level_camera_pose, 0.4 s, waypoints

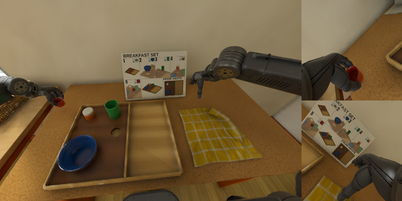R 207 328 397, 0 100 0, -10 0 99, 81, tips 13 -10 103, 18 89 104, 3 90 105, -11 90 102, -24 88 86. L -500 426 416, 0 100 0, 4 0 -100, 41, tips 13 -13 104, 18 -65 105, 4 -67 105, -11 -61 102, -23 -62 92. Base. Camera 503, 0 71 70, 100 0 0
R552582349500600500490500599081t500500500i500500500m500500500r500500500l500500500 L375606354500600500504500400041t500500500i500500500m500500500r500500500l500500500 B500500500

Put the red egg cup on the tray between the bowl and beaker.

L396602337500600500482500402026t500485497i500509499m500505499r500502499
